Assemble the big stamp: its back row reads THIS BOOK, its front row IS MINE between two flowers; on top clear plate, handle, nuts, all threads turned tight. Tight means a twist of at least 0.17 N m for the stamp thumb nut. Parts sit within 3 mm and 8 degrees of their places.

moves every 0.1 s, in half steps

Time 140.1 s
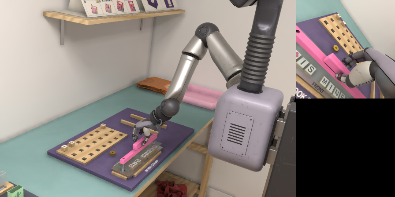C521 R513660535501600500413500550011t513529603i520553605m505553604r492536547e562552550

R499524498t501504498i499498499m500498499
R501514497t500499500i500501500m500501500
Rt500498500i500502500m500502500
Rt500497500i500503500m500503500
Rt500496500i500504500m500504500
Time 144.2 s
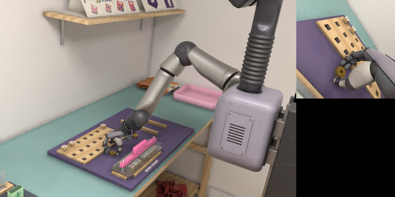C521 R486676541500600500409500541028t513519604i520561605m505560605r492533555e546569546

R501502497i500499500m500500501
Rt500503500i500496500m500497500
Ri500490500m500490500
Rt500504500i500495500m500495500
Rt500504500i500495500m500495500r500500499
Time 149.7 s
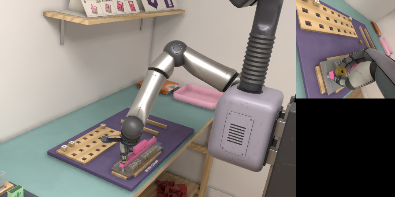C521 R499663509499600500504500600018t512523604i520553605m505553605r492536547e533567525

R501500497499656498500
R500500496499656498500
R501500497500656500500
R501500497500658500500
R501500497500658500500
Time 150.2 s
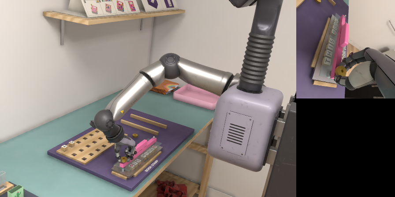C521 R499663509499600500588501547017t513523604i520554605m505553605r492536547e531578526

R501500497499656498500
R499500498499656498500
R500498500499656498500
R502500499499656498500e559510591
R502498499500656500500e577512604
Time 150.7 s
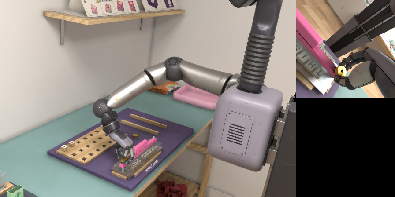C521 R499663509500600500585501447017t513523604i520554605m505552605r492536547e537582539

R502498499500650500500
R502498499500640500500t500508498i499496499m500497499e589504591
R502498499497608499500t500503500i500499500m500499500
R501498497497566499500t501499500i500501500m500501500
R501498497498504501500t501498500i500502500m500502500
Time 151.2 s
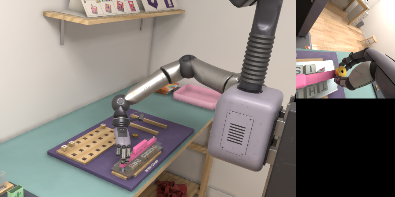C521 R499663509501600500516500401019t512522604i520554605m505554605r492536547e551583554

R501496497501446502500t502497500i500504500m500503500
R501496497501398502500t501496500i500505500m500504500
R498494496500370500500t500496500i500506500m500507500r500499504
R498494496500356500500
R501494497500348500500m501504500r500499504
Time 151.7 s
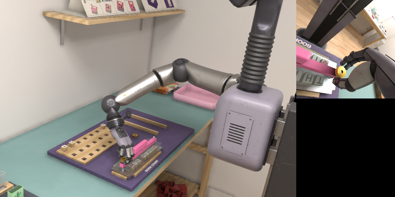C521 R499663509500600500567500426031t513517604i520561605m505561605r492535550e543586546

R501494497502346499500r500499504
R501496497502344499500i500501500r500499504
R499496498502344499500
R499496498502344499500r500500502
R500496500502346499500
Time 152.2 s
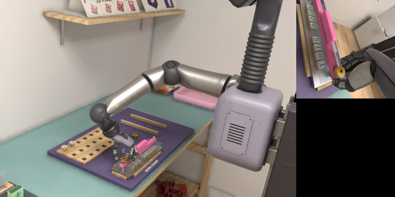C521 R498662509499600499598501521033t513516604i520562605m506562605r492534555e533584532

R502498499502346499500
R502498499502346499500
R501498497502346499500
R501498497502346499500
R501498497500346500500
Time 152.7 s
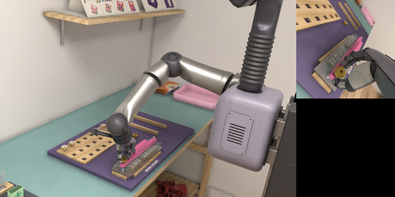C521 R498662509500600500532500595033t513516604i520562605m506562605r492534555e533575530

R501498497500348500500
R504498498500352500500
R504500498500360500500
R503500496500366500500t500503500i500497500m500498500
R503502496500374500500t500504500i500499500
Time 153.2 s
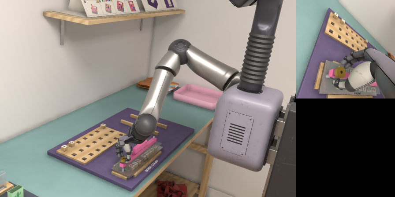C521 R498662509500600500439500579032t513517604i520562605m506562605r492534555e540565536

R503502496500382500500t500503500i500498500m500497500e549476551
R503502496500404500500t500509500i500491500m500490500
R504502498500430500500t500509500i500490500m500495500
R502500499500460500500t500503500i500495500m500495500
R501500497500480500500m500498499
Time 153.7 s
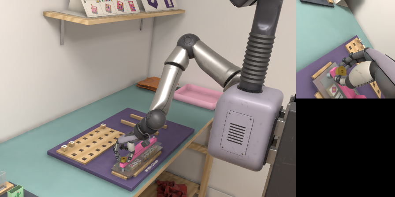C521 R499663509500600500404500529019t513523605i520555606m506556606r492534555e547561543

Rt500504499i499497499m500496499r500500499
R501500497t500509498i499495499m500494498r500500497
Rt500511497i499494498
hold
R501500497500506500500r500500498
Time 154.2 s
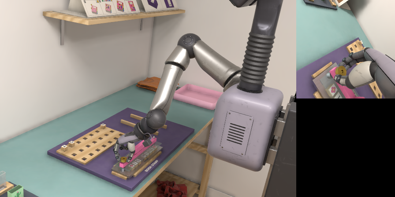C521 R499663509500600500404500526018t513524604i520554605m506555605r492534553e548561544

R501500497500532500500r500500498
R501500497500566500500r500500498
R501500497500596500500
R501500497500614500500m499494498r500500498
R501498497500624500500e453542459
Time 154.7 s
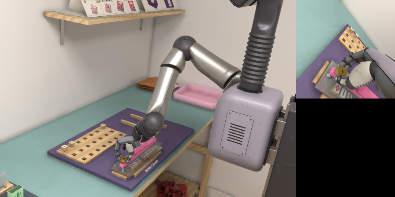C521 R499663509500600499418500557018t511524604i520554605m506555605r492534550e542564539

R502498499502632499500
R502500499502640499500t503510497r500501498
R502500499502646499500
R503500496502650499500
R503500496500654500500
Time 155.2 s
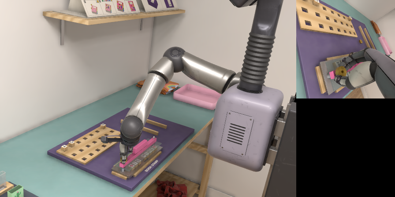C521 R498663509499600500505500600018t512523604i520554605m505553605r492535547e534573531

R503500496500654500500m500496498r500501499
R503498496500656500500
R503498496499654498500
R501498497499654498500
R501500497499654498500
